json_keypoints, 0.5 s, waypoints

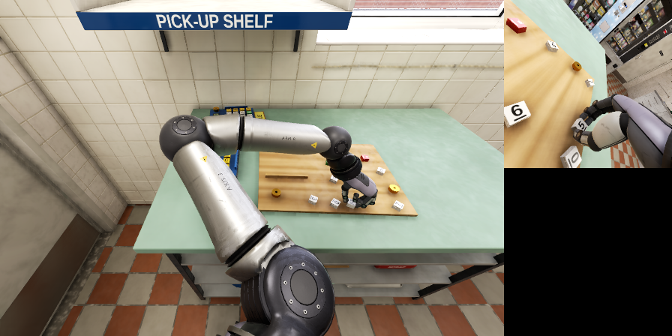R -42 -467 29, 0 0 -100, -100 -5 0, 16, tips 13 25 104, 19 54 105, 5 53 105, -9 34 52. Base. Head -67 45. Camera 82 -77 458, 28 -65 -70, -92 -39 0
{"arm": {"points": [-41.3, -467.0, 148.7, -23.7, -465.7, 28.7, -59.6, -467.5, 28.8], "thumb": [12.8, 25.3, 104.0], "index": [19.5, 54.2, 105.2], "middle": [5.5, 53.4, 104.7], "ring": [-8.8, 33.6, 52.0]}, "base": [0.0, 0.0, 0.000], "head": [-1.168, 0.778]}

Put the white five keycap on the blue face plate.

{"arm": {"points": [33.2, -467.5, 217.1, 43.7, -466.4, 97.1, 23.0, -468.9, 97.1], "thumb": [13.0, 34.4, 101.0], "index": [18.7, 48.9, 103.8], "middle": [5.4, 47.5, 102.7], "ring": [-8.8, 34.9, 48.0]}}
